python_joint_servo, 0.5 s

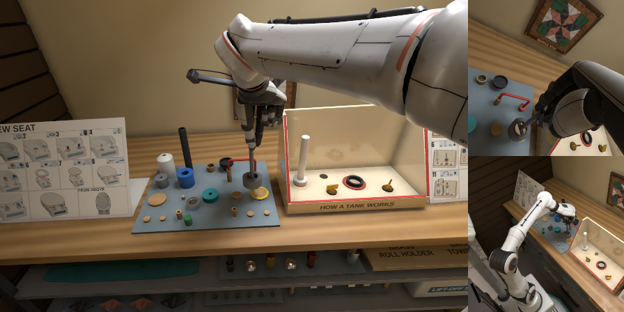R joints -28 -8 101 -50 73 35, 551 170 211, 1 1 -100, 95 -33 1, 0, tips 20 56 177, 34 80 179, 9 74 176, -14 60 80, -31 59 72. Torso joints 357. Base. Camera -14 215 531, 84 1 -54, -2 -100 -5
arm.servo_j([-0.493, -0.135, 1.763, -0.878, 1.282, 0.615])
arm.gripper.move(0.000)
arm.move_thumb(0.020, 0.056, 0.177)
arm.move_index(0.034, 0.080, 0.179)
arm.move_middle(0.009, 0.074, 0.176)
arm.move_ring(-0.014, 0.060, 0.080)
arm.move_little(-0.031, 0.059, 0.072)
torso.move(0.357)
base.move(0.000, 0.000, 0.000)

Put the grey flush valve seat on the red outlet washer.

arm.servo_j([-0.395, -0.386, 1.849, -0.848, 1.427, 0.376])
arm.move_thumb(0.024, 0.066, 0.173)
arm.move_index(0.032, 0.070, 0.176)
arm.move_ring(-0.014, 0.061, 0.080)
arm.move_little(-0.030, 0.059, 0.072)
